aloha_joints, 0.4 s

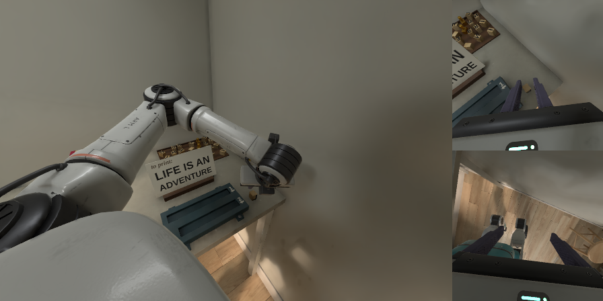R joints 135 51 -94 129 -49 96 -101, 273 -182 226, 0 0 -100, 0 -100 0, 128. L joints 103 42 -107 124 -115 98 -56, 465 250 67, 41 39 -82, 68 -73 0, 32. Torso joints 249. Base. Head 45 34. Camera 132 63 457, 58 59 -56, 71 -70 0
[1.794, 0.737, -1.865, 2.162, -2.010, 1.703, -0.979, 0.25, 2.351, 0.892, -1.649, 2.248, -0.855, 1.678, -1.765, 1.00, 0.249, 0.000, 0.000, 0.000, 0.791, 0.590]

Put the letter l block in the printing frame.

[1.864, 0.404, -2.055, 1.910, -1.795, 1.820, -0.500, 0.25, 2.353, 0.891, -1.648, 2.245, -0.853, 1.679, -1.766, 1.00, 0.248, 0.000, 0.000, 0.000, 0.789, 0.589]
